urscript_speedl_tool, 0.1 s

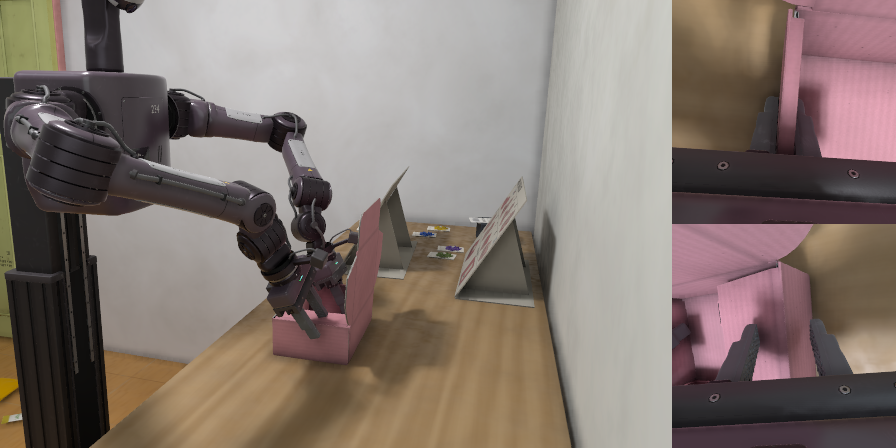R -29 422 995, 46 85 27, -24 41 -88, 45. L 33 481 1214, 44 89 -11, -25 0 -97, 9. Base. Camera 503, 0 23 97, 100 -2 0

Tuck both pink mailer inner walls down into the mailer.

speedl(in_tool([-0.016, -0.015, 0.068, -0.53, 0.19, -0.24]), a=5) # right
rq_move(151) # right
speedl(in_tool([0.000, 0.000, 0.000, 0.00, 0.00, 0.00]), a=5) # left
rq_move(236) # left
set_base([0.000, 0.000, 0.00])
